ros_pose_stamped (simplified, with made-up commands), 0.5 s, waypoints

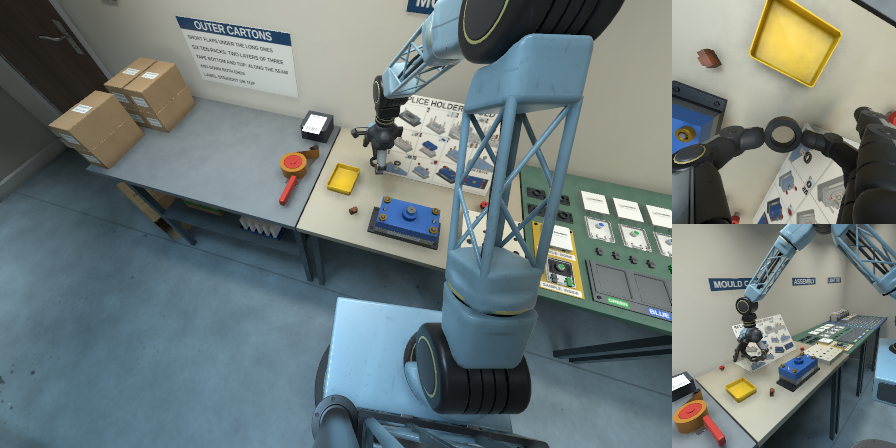R 712 162 88, 1 1 -100, 98 18 1, 43, tips 0 -35 158, 30 100 175, 0 31 160, -30 95 176. Base. Camera 8 213 788, 51 7 -86, 14 -99 0
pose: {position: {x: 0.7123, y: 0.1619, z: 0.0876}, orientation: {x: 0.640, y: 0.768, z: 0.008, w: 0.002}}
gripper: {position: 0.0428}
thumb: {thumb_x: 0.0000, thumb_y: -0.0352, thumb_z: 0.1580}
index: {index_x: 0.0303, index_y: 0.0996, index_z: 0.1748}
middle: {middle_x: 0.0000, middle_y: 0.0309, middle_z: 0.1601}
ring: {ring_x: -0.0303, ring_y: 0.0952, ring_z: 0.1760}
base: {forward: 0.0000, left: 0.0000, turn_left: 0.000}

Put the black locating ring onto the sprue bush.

pose: {position: {x: 0.5557, y: 0.0609, z: 0.1128}, orientation: {x: 0.637, y: 0.770, z: 0.001, w: 0.002}}
gripper: {position: 0.0280}
thumb: {thumb_x: 0.0000, thumb_y: -0.0307, thumb_z: 0.1561}
index: {index_x: 0.0303, index_y: 0.0993, index_z: 0.1750}
middle: {middle_x: 0.0000, middle_y: 0.0235, middle_z: 0.1578}
ring: {ring_x: -0.0303, ring_y: 0.0950, ring_z: 0.1761}
base: {forward: -0.0001, left: 0.0000, turn_left: 0.000}
